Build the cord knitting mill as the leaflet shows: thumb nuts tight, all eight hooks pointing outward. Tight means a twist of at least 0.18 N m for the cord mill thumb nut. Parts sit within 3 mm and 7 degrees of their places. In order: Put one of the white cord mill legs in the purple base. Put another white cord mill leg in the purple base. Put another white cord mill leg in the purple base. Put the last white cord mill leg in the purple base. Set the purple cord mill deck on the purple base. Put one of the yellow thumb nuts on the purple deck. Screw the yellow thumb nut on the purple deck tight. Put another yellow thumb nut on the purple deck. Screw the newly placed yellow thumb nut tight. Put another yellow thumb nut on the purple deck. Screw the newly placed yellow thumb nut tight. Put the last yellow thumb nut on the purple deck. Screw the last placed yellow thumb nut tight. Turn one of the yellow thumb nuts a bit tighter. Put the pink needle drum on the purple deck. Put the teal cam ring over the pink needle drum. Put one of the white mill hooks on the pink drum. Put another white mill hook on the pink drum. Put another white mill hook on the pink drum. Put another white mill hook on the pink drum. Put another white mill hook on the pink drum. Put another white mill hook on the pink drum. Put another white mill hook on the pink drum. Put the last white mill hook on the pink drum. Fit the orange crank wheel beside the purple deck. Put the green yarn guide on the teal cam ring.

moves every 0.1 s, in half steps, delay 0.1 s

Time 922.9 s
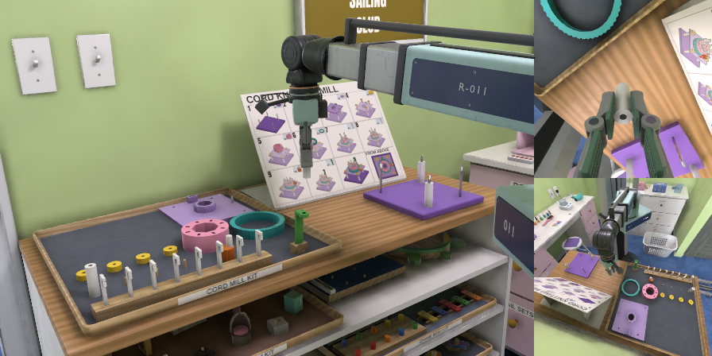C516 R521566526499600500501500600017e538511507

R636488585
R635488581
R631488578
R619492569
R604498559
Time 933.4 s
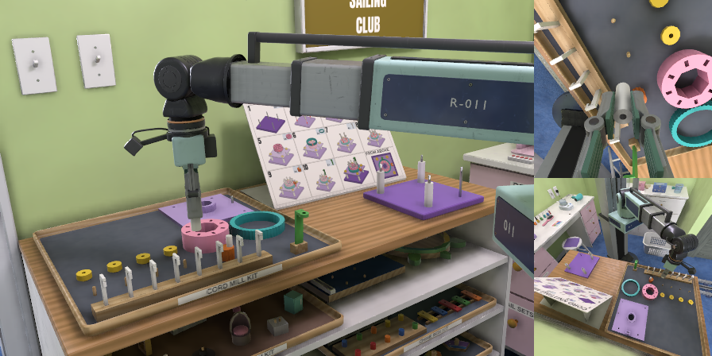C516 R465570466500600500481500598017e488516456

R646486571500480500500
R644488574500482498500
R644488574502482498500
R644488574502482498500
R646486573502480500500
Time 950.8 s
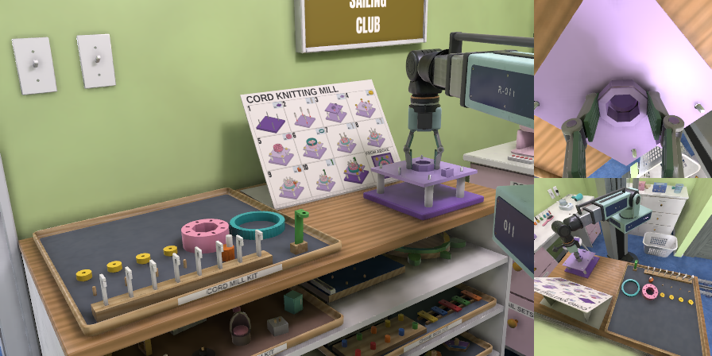C516 R586578544500600500597500475051e590522520

hold
hold
R500494500
R500476500
R498452498
R493424497500496500500
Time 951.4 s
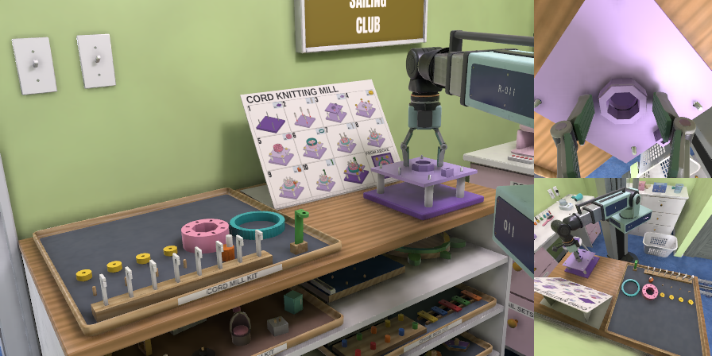C516 R586575544500600500597500475064e590519520

R478414489500490500500
R448432475500478500500
R415464460500466500500
R383494447500452500500
R366510439500444500500
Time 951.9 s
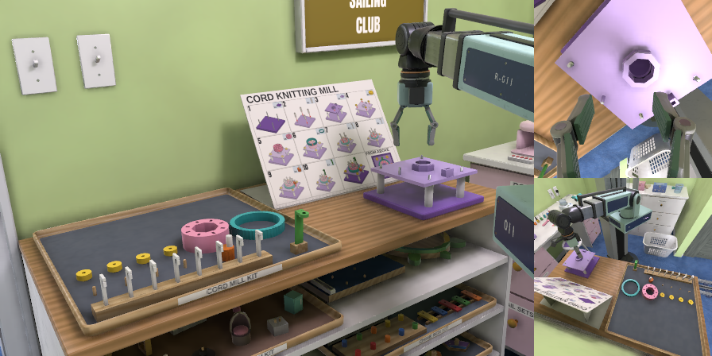C516 R577563540501600500599499487064e584510517

R357516434500440500500
R352520431498440500500
R352520431498440500500
R350520431498440502500
R352520431498440502500
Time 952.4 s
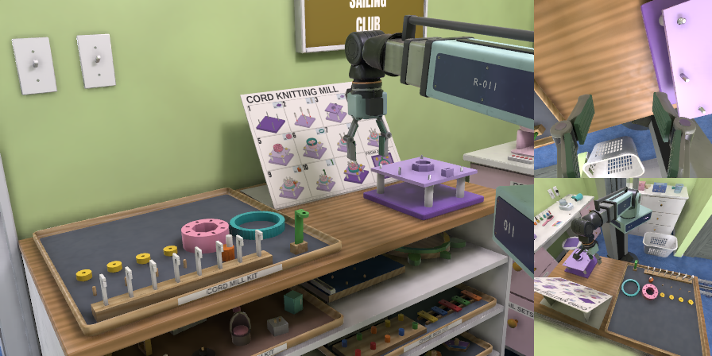C516 R544567525501600500594499533064e555513503

R352520431498440502500
R352520431500438502500
R351520433500438502500
R351520433500438502500
R351520433498440502500
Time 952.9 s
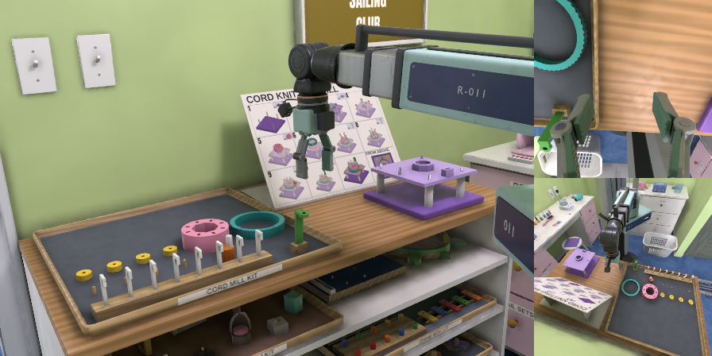C516 R514571511501600501571499570064e529516492

R350520431498440500500
R352520431498440500500
R352520431498440502500
R353520433498440502500
R353520433500440502500
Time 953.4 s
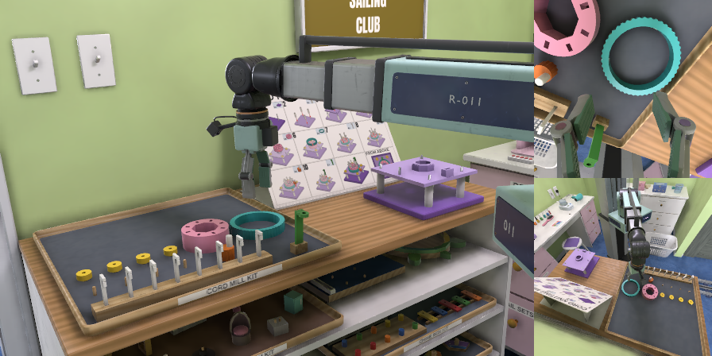C516 R483575497501600500535500594064e503519482

R353520433500440502500
R355520433500440502500
R361522436498442500500
R378528443498450500500
R402534454498460500500
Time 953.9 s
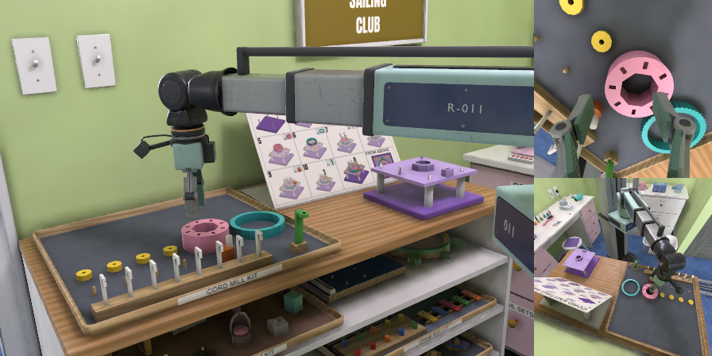C516 R456579485500600500497500600064e480522474

R437540471500474502500
R465538485500486502500
R487528494
hold
hold
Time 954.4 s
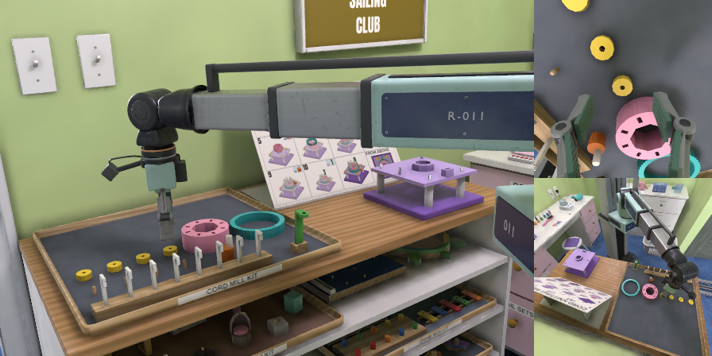C516 R445586480500600500482500598064e468528469

hold
R500500500500500500473
hold
hold
hold
hold
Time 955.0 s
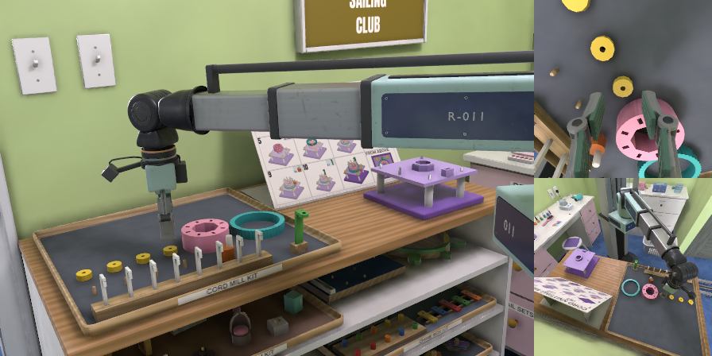C516 R445586480500600500482500598037e468529469

R500514500
R500536500
R500554500
R500558500
R500542500
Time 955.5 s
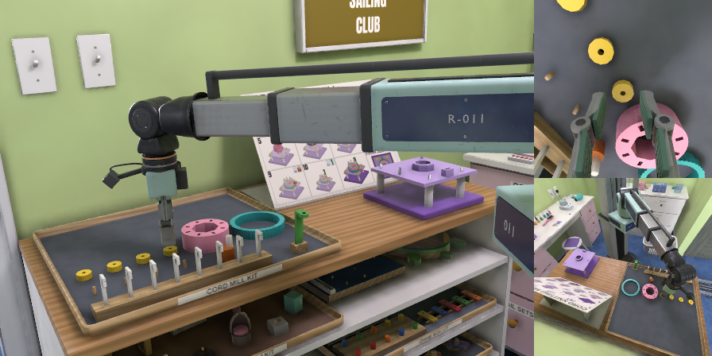C516 R445591480500600500482500598037e468533469

R500524500
hold
hold
hold
R500500500500500500463
hold
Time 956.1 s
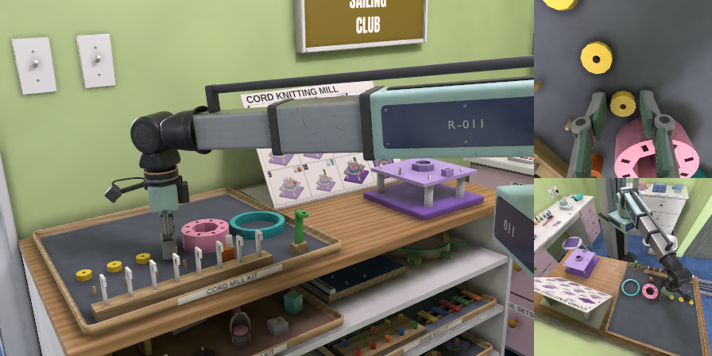C516 R445596480500600500482500598037e468537469

hold
hold
hold
hold
R500498500
R500484500
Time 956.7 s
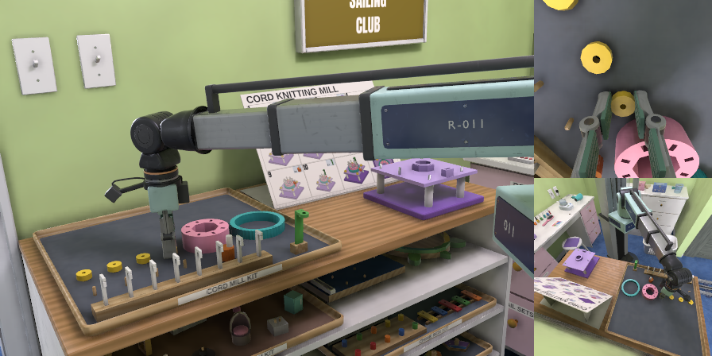C516 R445596480500600500482500598024e468537469

R500462500
R504432501
R513406504500498500500
R538406513500490500500
R574426523500478500500
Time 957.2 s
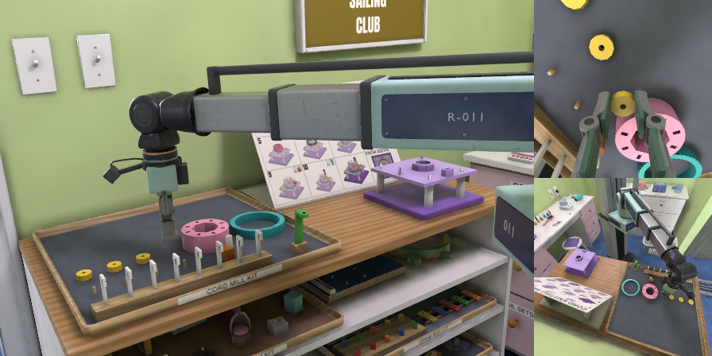C516 R446585480500600500481500598024e468529469

R610454534500468500500
R638470542500460500500
R652480546500456498500
R659482549500454498500
R659484549500454498500
